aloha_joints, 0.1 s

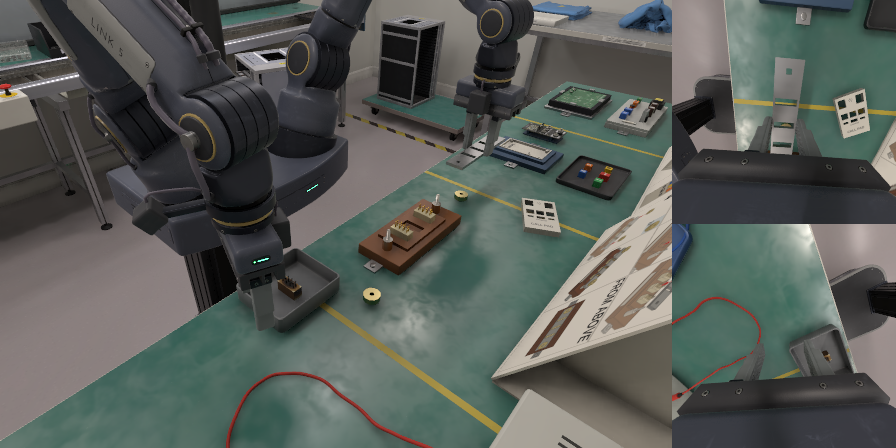R joints 5 20 0 107 -25 54 -58, 427 -277 86, 0 0 -100, -93 38 0, 56. L joints -3 19 -8 106 -22 55 -82, 428 269 97, 0 0 -100, 100 -1 0, 33. Torso joints 497. Base. Camera 741 -479 461, -55 60 -59, 74 68 0
[-0.051, 0.339, -0.131, 1.848, -0.376, 0.962, -1.438, 0.30, 0.088, 0.347, -0.002, 1.863, -0.432, 0.941, -1.016, 0.51, 0.497, 0.000, 0.000, 0.000]

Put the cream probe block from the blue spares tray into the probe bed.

[-0.051, 0.339, -0.131, 1.848, -0.376, 0.963, -1.438, 0.18, 0.154, 0.394, -0.056, 1.729, -0.387, 0.978, -0.969, 0.51, 0.497, 0.000, 0.000, 0.000]
